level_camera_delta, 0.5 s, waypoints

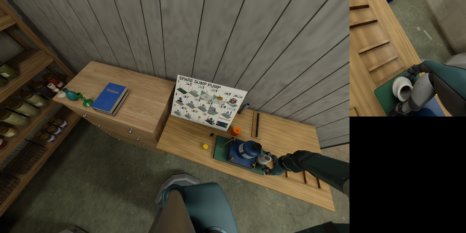R 521 707 94, 2 80 60, -2 60 -80, 73, tips 9 3 124, 26 89 126, 8 92 125. Base. Head 83 62. Camera 1635, 0 88 47, 100 0 0

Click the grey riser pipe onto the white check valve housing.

R500475492500500500499t505500501i498501500m500499500 B500500501
